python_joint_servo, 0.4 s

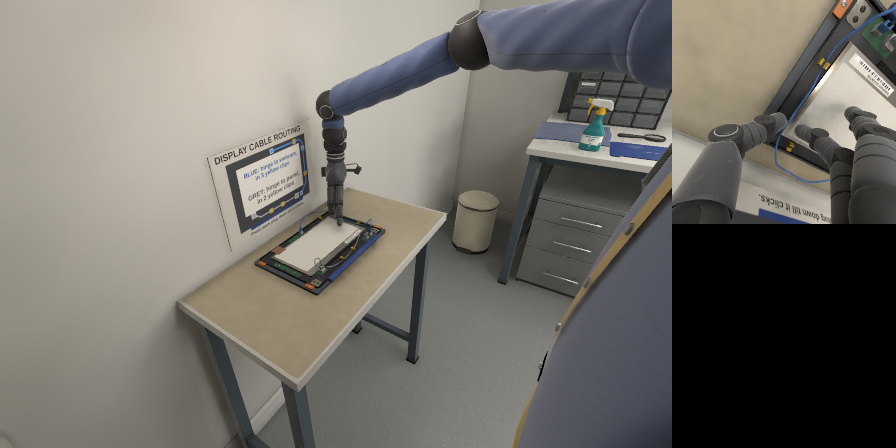R joints 88 34 -116 57 -66 17 -12, 932 -426 868, -5 6 -100, -62 78 8, 44, tips 0 -8 175, 15 91 178, -15 26 179. Torso joints 829. Base. Camera 164 329 1468, 61 -59 -52, -72 -70 -5
arm.servo_j([1.528, 0.597, -2.033, 1.003, -1.146, 0.293, -0.210])
arm.gripper.move(0.044)
arm.move_thumb(0.000, -0.008, 0.175)
arm.move_index(0.015, 0.091, 0.178)
arm.move_middle(-0.015, 0.026, 0.179)
torso.move(0.829)
base.move(0.000, 0.000, 0.000)

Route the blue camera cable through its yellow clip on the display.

arm.gripper.move(0.036)
arm.move_index(0.015, 0.090, 0.179)
arm.move_middle(-0.015, 0.008, 0.177)
